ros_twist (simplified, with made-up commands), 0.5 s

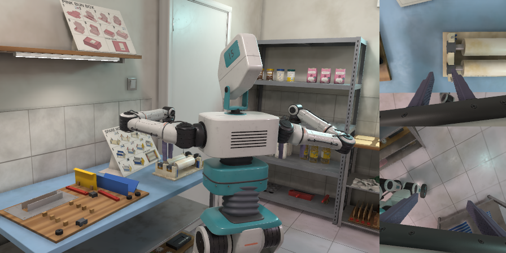R 220 -439 171, 0 0 -100, 0 -100 0, 128. L 465 206 133, 1 0 -100, 68 -73 0, 46. Base. Camera -1148 631 635, 93 -32 -19, -32 -95 3

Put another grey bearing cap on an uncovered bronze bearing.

right_twist: {linear: {x: 0.000, y: 0.000, z: 0.000}, angular: {x: 0.00, y: 0.00, z: 0.00}}
right_gripper: {position: 0.128}
left_twist: {linear: {x: -0.144, y: 0.171, z: -0.015}, angular: {x: 0.00, y: 0.01, z: 1.14}}
left_gripper: {position: 0.046}
cmd_vel: {linear: {x: 0.000, y: 0.000}, angular: {z: 0.000}}
